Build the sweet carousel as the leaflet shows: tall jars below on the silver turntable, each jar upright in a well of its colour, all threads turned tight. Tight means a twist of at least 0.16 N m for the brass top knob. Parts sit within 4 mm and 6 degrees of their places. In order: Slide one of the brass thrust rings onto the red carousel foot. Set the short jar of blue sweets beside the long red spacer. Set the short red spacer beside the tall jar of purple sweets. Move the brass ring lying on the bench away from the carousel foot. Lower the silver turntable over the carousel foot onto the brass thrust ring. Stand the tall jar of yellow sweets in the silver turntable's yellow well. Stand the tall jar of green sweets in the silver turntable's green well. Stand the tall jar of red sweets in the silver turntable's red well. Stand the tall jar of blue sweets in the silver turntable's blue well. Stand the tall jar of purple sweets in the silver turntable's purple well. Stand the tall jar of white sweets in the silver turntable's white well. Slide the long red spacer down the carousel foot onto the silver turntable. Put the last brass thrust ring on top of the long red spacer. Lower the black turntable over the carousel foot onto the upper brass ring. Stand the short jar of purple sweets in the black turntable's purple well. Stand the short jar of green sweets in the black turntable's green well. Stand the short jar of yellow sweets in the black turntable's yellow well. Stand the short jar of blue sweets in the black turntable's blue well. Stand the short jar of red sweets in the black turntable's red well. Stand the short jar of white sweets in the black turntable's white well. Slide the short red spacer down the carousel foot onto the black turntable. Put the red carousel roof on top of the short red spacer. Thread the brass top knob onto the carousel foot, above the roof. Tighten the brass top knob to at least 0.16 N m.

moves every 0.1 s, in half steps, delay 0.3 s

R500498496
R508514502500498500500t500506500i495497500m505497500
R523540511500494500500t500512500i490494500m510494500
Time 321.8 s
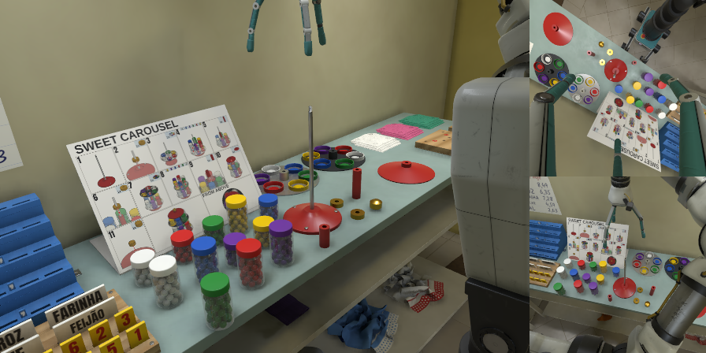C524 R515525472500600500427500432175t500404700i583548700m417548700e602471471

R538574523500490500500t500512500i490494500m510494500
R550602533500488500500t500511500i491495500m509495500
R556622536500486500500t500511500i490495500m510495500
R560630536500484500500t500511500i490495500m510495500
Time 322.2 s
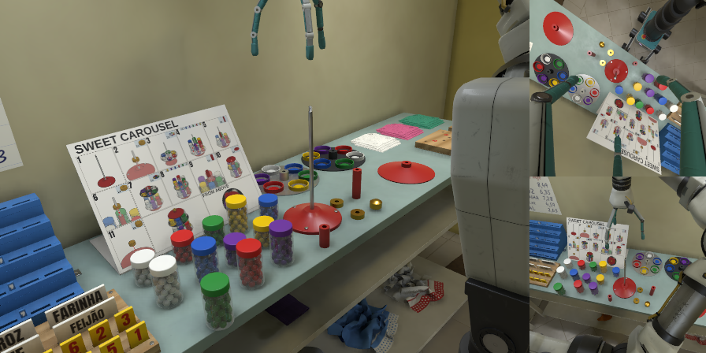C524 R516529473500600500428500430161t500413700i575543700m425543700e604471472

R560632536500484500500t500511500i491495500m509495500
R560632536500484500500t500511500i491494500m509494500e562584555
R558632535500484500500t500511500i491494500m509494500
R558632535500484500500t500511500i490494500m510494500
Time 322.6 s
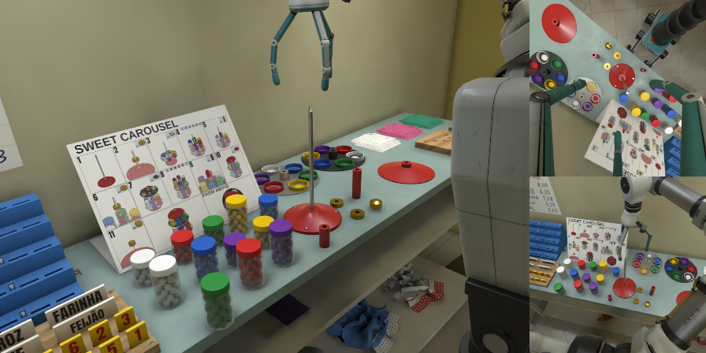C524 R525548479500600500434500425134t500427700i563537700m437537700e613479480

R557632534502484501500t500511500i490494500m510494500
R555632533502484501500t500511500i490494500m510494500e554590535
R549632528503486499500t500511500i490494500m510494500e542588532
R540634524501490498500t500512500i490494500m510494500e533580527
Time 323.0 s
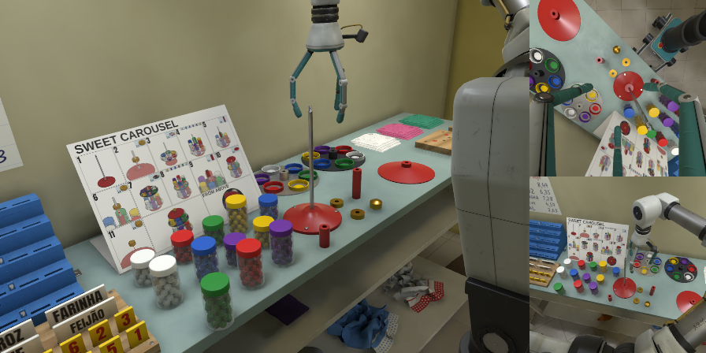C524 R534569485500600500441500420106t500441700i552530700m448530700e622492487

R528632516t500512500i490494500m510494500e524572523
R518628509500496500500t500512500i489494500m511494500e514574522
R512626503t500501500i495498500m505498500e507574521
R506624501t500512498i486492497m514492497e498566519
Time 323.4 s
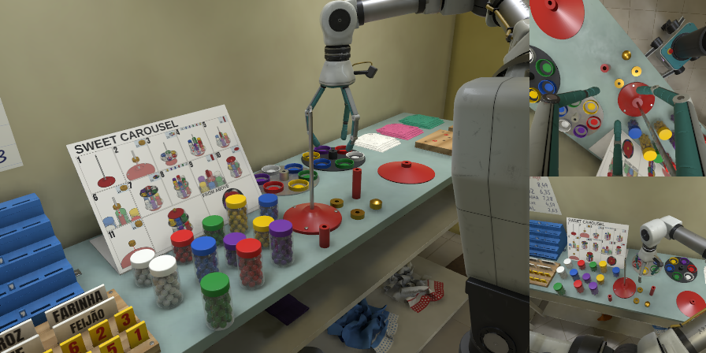C524 R542590491500600500446500416077t500456700i540523700m460523700e629505492

R503618499t500504500i498499500m502499500e490554515
R502608496t500508498i491495498m509495498
R500582496t500498501i502501501m498501501
R499548497
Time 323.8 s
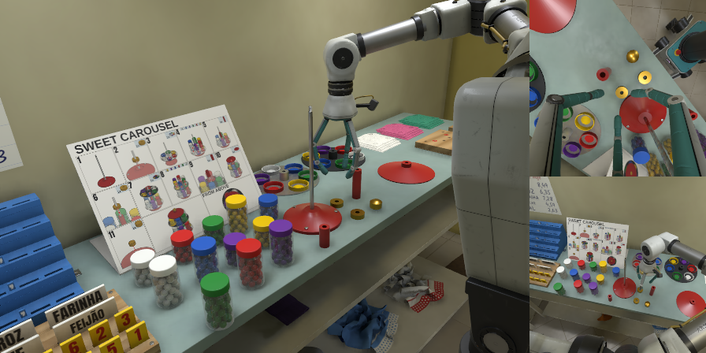C524 R544610492500600500448500415051t500467699i527516698m473516698e630515496

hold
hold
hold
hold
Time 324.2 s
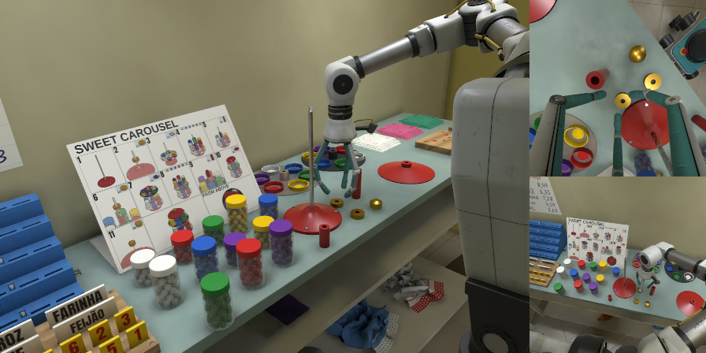C524 R544623492500600500448500415050t500468700i527516699m473516699e627521497

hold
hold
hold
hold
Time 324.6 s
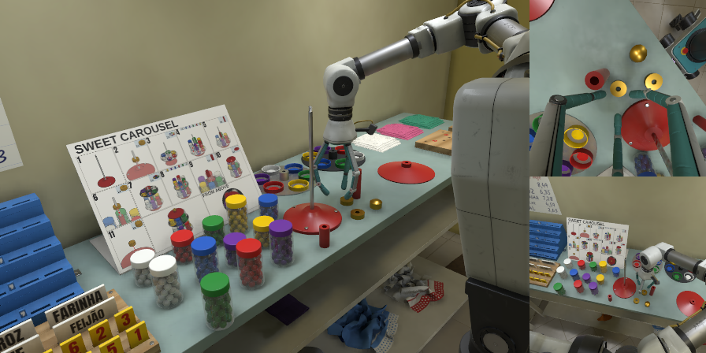C524 R544623492500600500448500415051t500468700i527516699m473516699e627521497

hold
R500496496
hold
hold
R500496496
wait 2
R506488501500484500500
R513482504500466500500
R522482511500440500500
R528492511500426500500
R525508512500428500500e529512496
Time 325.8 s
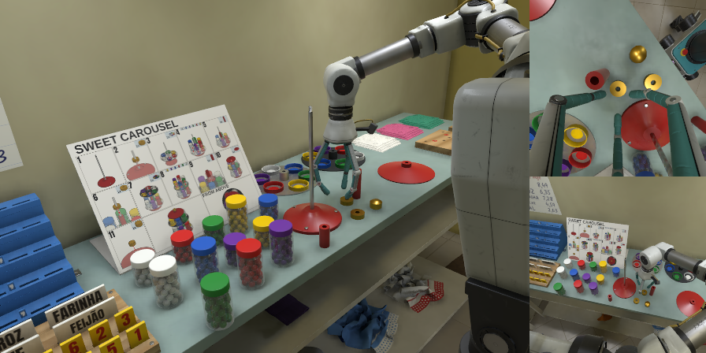C524 R544623492500600500451500413051t500468700i527516699m473516699e628521497

R521518508500442500500
R513516504502462501500
hold
hold
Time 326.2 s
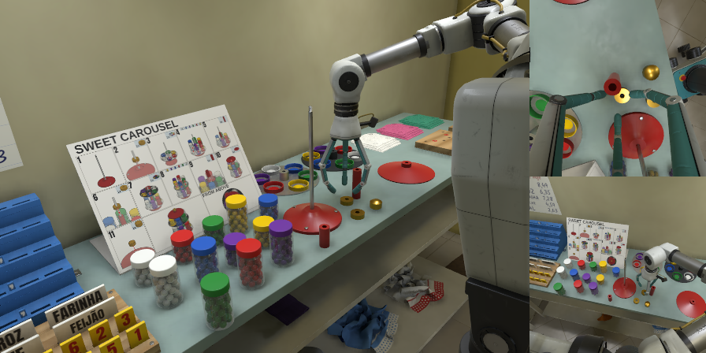C524 R548622494500600500485500401051t500468700i527516699m473516699e632522497

hold
R499498497
hold
R499500497
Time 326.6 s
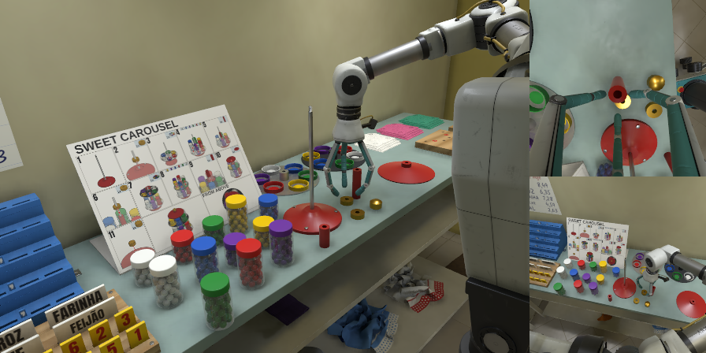C524 R549624494499600500497500400051t500468700i527516699m473516699e634523497

R499510497501500498500
R499522497
R499530497
R499528497498500499500
R499520497e501518503
Re504516502
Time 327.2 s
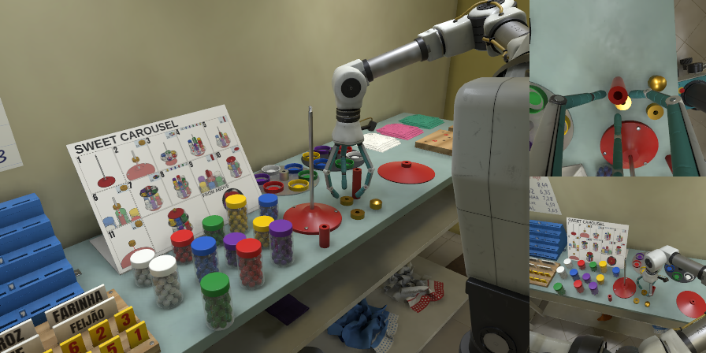C524 R549626494500600500497500400051t500468700i527516699m473516699e633523497

hold
hold
hold
Rt500510500i492495500m508495500
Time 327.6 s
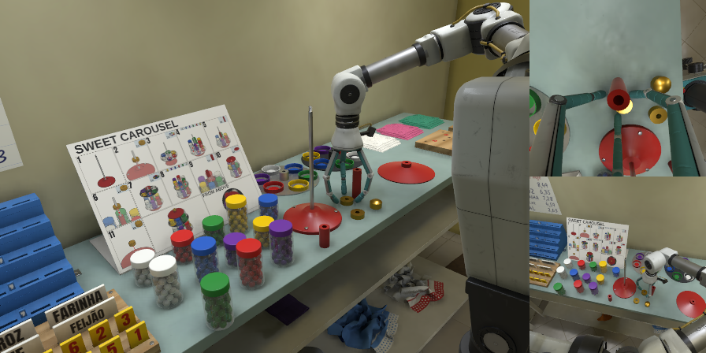C524 R549630494500600499497499400051t500468700i527516699m473516699e632526497

hold
Rt500510500
Rt500507500i495498500m505498500
Ri492497500m508497500
Ri489497500m511497500
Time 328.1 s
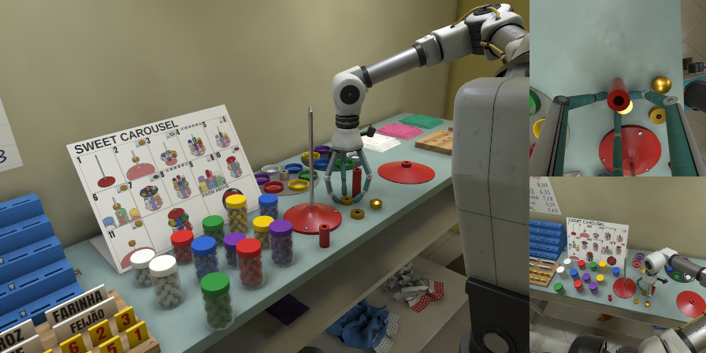C524 R549630494500600500497500400038t500475700i523513699m477513699e632526497

Ri487496499m513496499
Ri485497497m515497497
Ri485498496m514498496
hold
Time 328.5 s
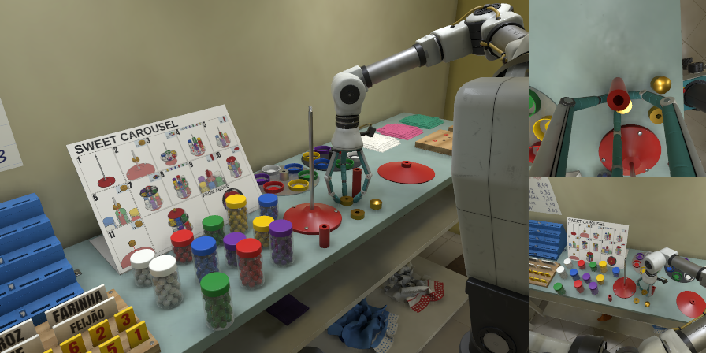C524 R549629494500600499497499400031t500482700i522511701m478511701e632526497

hold
Ri499500499m501500499
Ri501500500m501500500
Rt500499500i501501500m500500501
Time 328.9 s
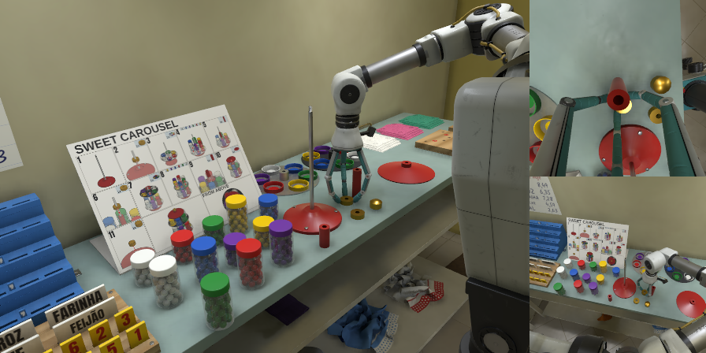C524 R549629494500600499497499400030t500482700i521511701m479511701e632526497

Rt500498500i501501501m499501501
Rt500497500i501502500m498501500
Rt500496500i502502500m497502500
Rt500491500i505505499m494505499
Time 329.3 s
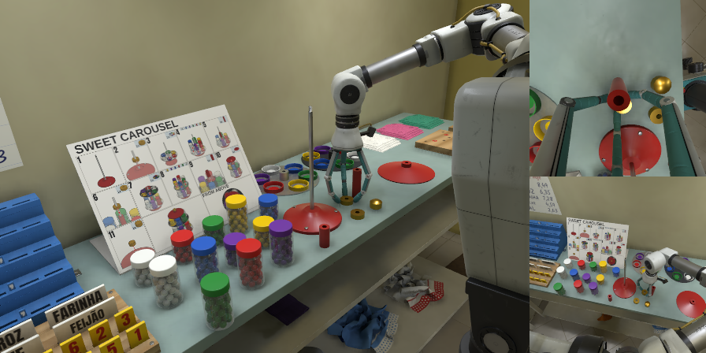C524 R549629494500600499497500400032t500482700i523511701m478511701e632526497

Rt500487500i510507499m490507499
Ri509507498m490507498
Ri503502499m494504499
Ri498499500m501500500
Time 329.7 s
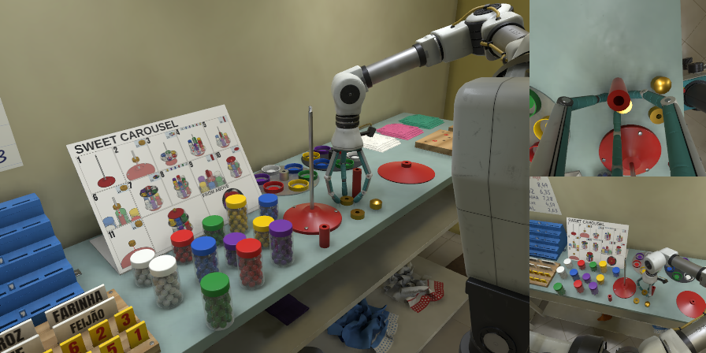C524 R549629494500600499497499400039t500477700i525513701m476513701e632526497

Ri496498500m504498500
hold
hold
hold
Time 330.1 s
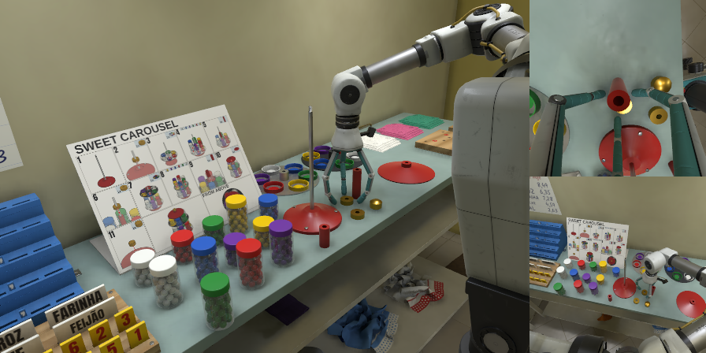C524 R549630494500600500497500400059t500466700i532518699m467519699e632526497

hold
R501478498t500503500i497498500m502499500
R503460499t500508498i492495498m508495498
R503458499502500501500t500503500i498498500m502499500
R503470499t500498500i502501500m499501500
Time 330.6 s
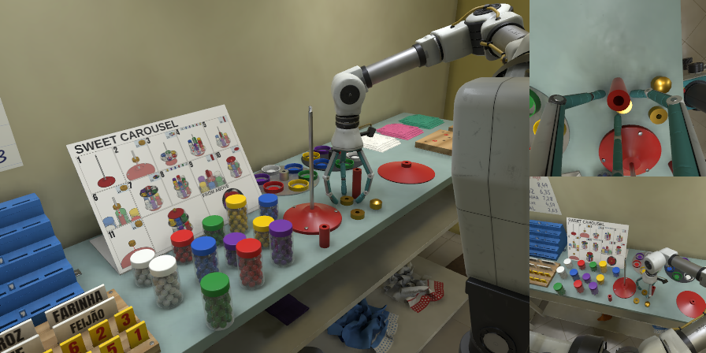C524 R549630494500600500497500400054t500466700i529517699m471517699e632526497

Rm496502501
R501492498
hold
hold
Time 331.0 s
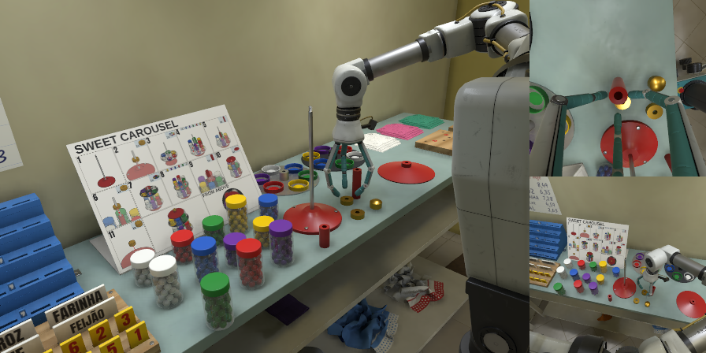C524 R549624495500600500497500400049t500469699i527515699m473516699e634525497

hold
hold
hold
R500498496
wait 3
R499512497
R499524497
R498530499
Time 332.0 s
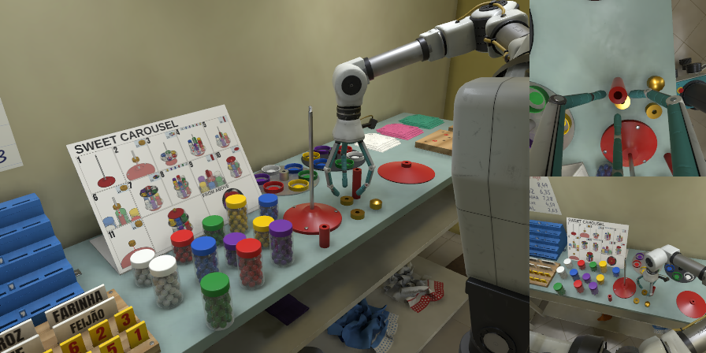C524 R549624495500600500497500400051t500468699i528516699m472516699e634525497

R498530499
hold
R501510498
hold
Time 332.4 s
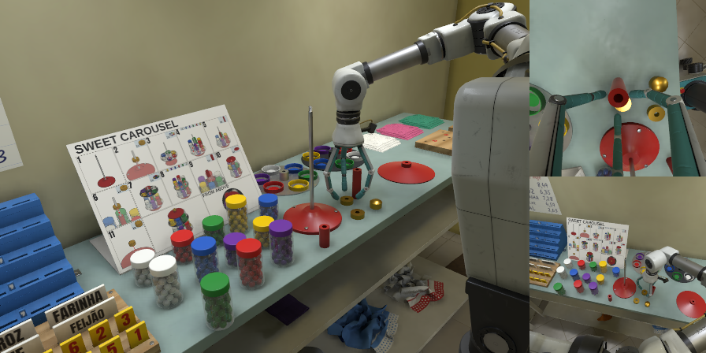C524 R549627495500600500497500400051t500468699i528516699m472516699e633526497

hold
hold
Rt500510500i491495500m509495500
hold
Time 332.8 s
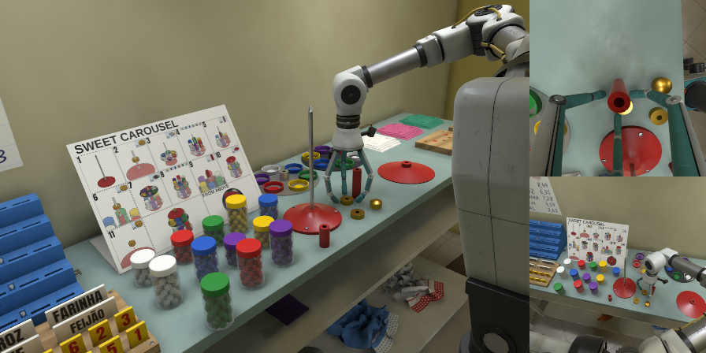C524 R549630495500600500497500400051t500468699i528516699m472516699e633527497

Rt500510500
Rt500507500i496498500m506497500
Ri493497500m508497500
R499498497i491497500m511496499
Ri488496499m513496498
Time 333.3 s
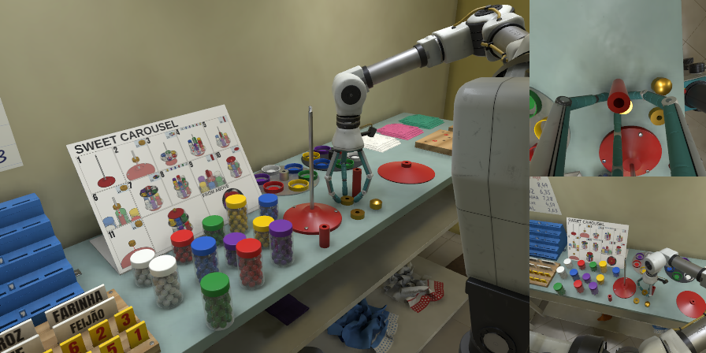C524 R549630495500600500497500400036t500478699i522512700m478512700e633527497

Ri486497497m514496496
Ri484498496m514498496
hold
hold
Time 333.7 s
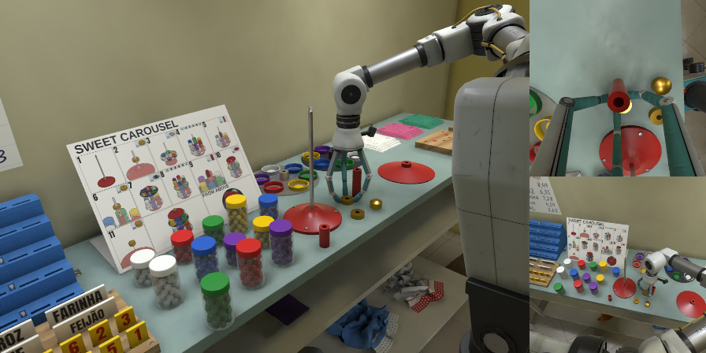C524 R549629495500600500497500400030t500482699i522511701m479510701e633527497

Ri499501499m501500499
Ri501500500m501500500
Rt500499500i501501500m499500500
Rt500498500i501501500m499500500
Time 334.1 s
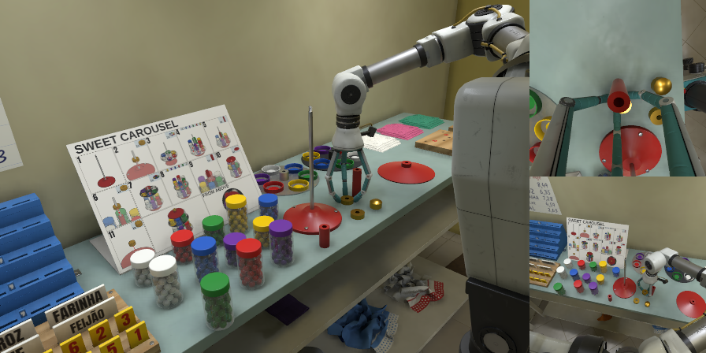C524 R549630495500600500497500400030t500482699i521510701m479510700e633527497

Rt500497500i502502500m498501500
Rt500496500i503502500m498502500
Rt500491500i506505500m494505500
Rt500487500i510508499m490508499
Rt500490500i509508499m490508499
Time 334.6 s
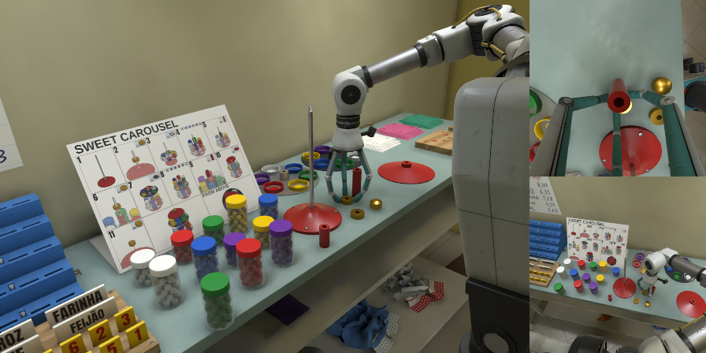C524 R549630495500600500497500400034t500480699i523511700m477511700e633527497

Rm494505499
Ri498499500m501500500
Ri496497500m504498500
Rm504497500
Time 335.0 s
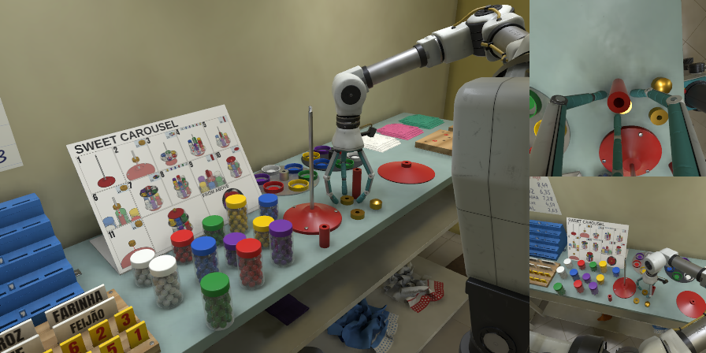C524 R549630495500600500497500400057t500468700i532518699m469518699e633527497

hold
hold
Ri499500500
hold
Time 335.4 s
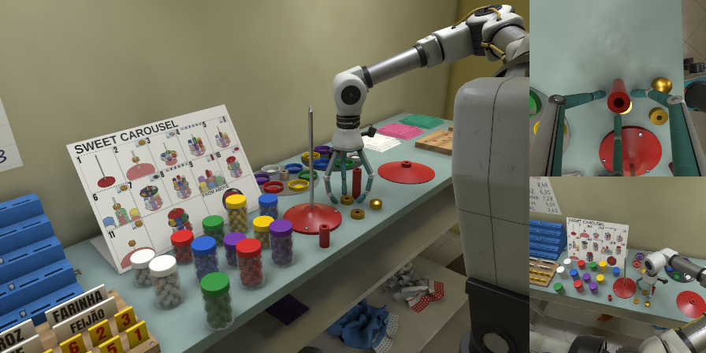C524 R549630495500600500497500400055t500467700i530517699m470518699e633527497

hold
R501476498t500502500i498498500m502499500
R503460499t500507498i492495498m508495498
R504458500t500503500i497498500m503499500
R504470500t500498500i501501500m499501500
R502484501m496503501
R500492500
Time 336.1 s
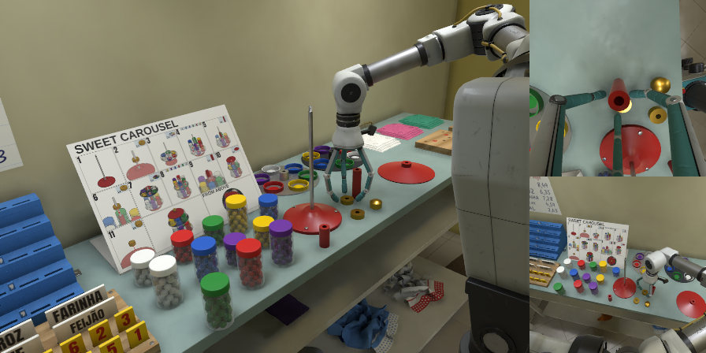C524 R549628495500600500497500400049t500469699i527515699m473515699e634526497

hold
hold
hold
R501488498500506500500
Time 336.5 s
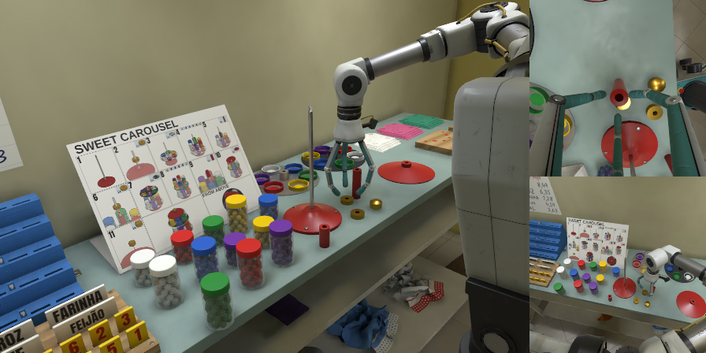C524 R550624495500600500497500400051t500467699i527516699m472516699e635525497

R502480496500510500500
R502488496500514500500
R502502496500514500500e500498500
R501510498
R499508497
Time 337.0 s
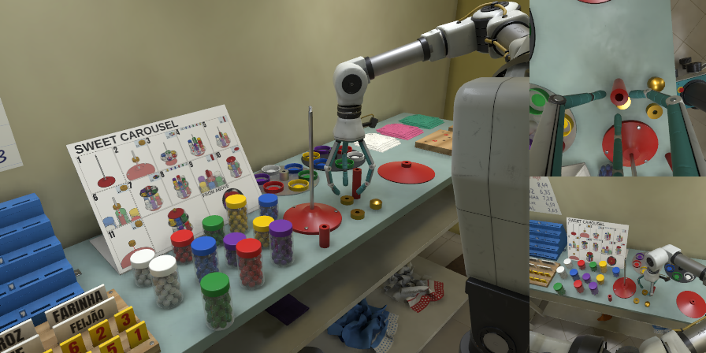C524 R550623495500600500495500400051t500467699i528516699m472516699e635525497

hold
hold
hold
hold
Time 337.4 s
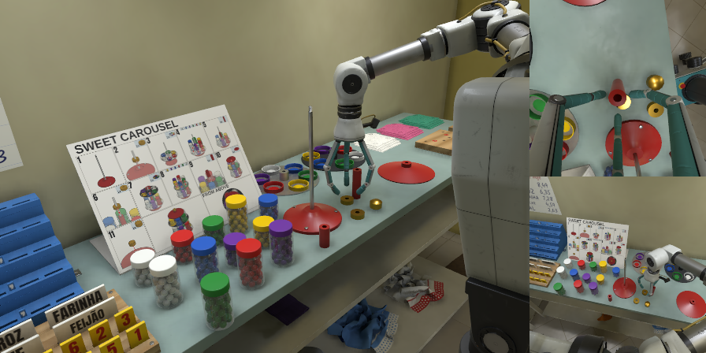C524 R550624495500600500489500401051t500467699i528516699m472516699e635524497

R499498497500502500500
hold
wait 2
R502498496
hold
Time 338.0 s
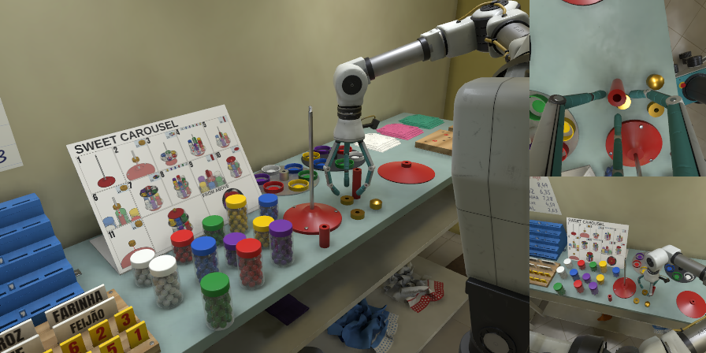C524 R550624495500600500488500401051t500467699i528516699m472516699e635524497

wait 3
R497510496
R497522496500498500500
R497530496
R496528498
R499518497
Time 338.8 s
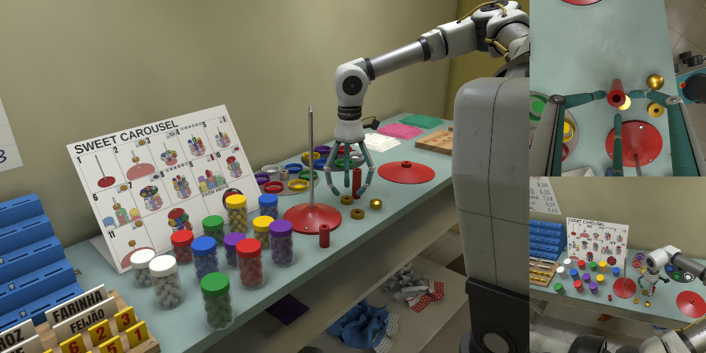C524 R550625495500600500488500401051t500467699i528516699m472516699e635525497

hold
R499502497
hold
hold
